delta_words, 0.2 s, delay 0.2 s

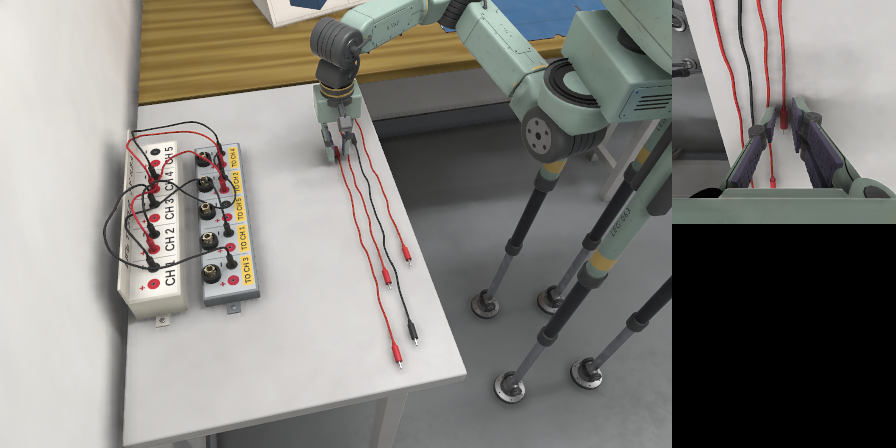R 1 743 779, 1 100 0, -98 1 -19, 20. Base. Camera 772, 0 79 61, 100 0 0

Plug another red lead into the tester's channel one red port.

R down 11 tipaway 0 B500500500
